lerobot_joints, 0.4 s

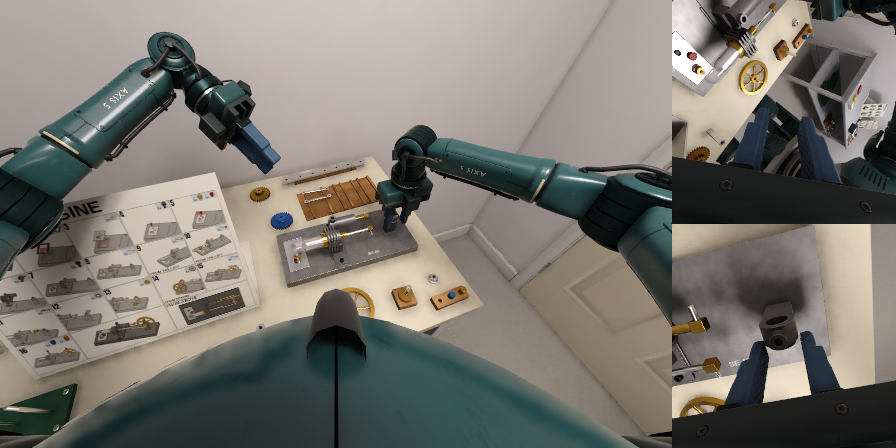R joints 72 30 -85 81 -105 83 -147, 519 -147 81, 1 0 -100, 31 -95 1, 32. L joints 72 34 -58 71 -60 100 11, 487 122 279, -39 -67 -64, -32 -55 77, 28. Torso joints 456. Base. Head 0 50. Camera 106 0 560, 64 0 -77, 0 -100 0
{"right_j1.pos": 72.3, "right_j2.pos": 29.8, "right_j3.pos": -85.2, "right_j4.pos": 80.8, "right_j5.pos": -104.9, "right_j6.pos": 83.5, "right_j7.pos": -147.0, "right_grip.pos": 29, "left_j1.pos": 72.3, "left_j2.pos": 34.3, "left_j3.pos": -58.0, "left_j4.pos": 71.2, "left_j5.pos": -59.9, "left_j6.pos": 99.8, "left_j7.pos": 11.4, "left_grip.pos": 26, "t1.pos": 456.2, "forward.pos": 0.0, "left.pos": 0.0, "turn_left.pos": 0.0, "pan.pos": 0.1, "tilt.pos": 50.1}

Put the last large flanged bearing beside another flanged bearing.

{"right_j1.pos": 73.1, "right_j2.pos": 30.3, "right_j3.pos": -84.8, "right_j4.pos": 82.0, "right_j5.pos": -104.3, "right_j6.pos": 84.6, "right_j7.pos": -146.4, "right_grip.pos": 29, "left_j1.pos": 72.3, "left_j2.pos": 34.3, "left_j3.pos": -58.0, "left_j4.pos": 71.3, "left_j5.pos": -59.9, "left_j6.pos": 99.8, "left_j7.pos": 11.4, "left_grip.pos": 26, "t1.pos": 456.3, "forward.pos": -0.1, "left.pos": 0.1, "turn_left.pos": 0.0, "pan.pos": 0.1, "tilt.pos": 50.1}
